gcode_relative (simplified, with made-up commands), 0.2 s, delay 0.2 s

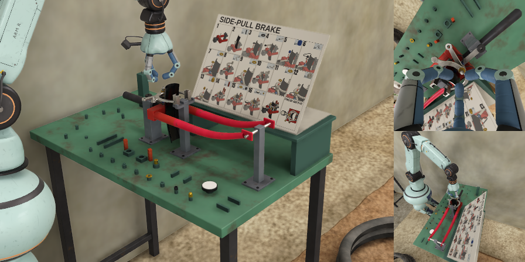R 428 -198 226, 0 -1 -100, 100 6 0, 23, tips 0 -21 132, 17 10 132, -16 9 132. Base. Camera -912 -1121 826, 78 46 -43, 50 -87 -3

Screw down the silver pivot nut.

G91 G1 X-20.9 Y-6.6 Z-23.6 A0.3 B0.2 C4.1 S6.0
M100 (thumb) 0.0 5.3 -4.2
M100 (index) -7.1 -3.8 -5.9
M100 (middle) 9.6 -4.5 -6.1
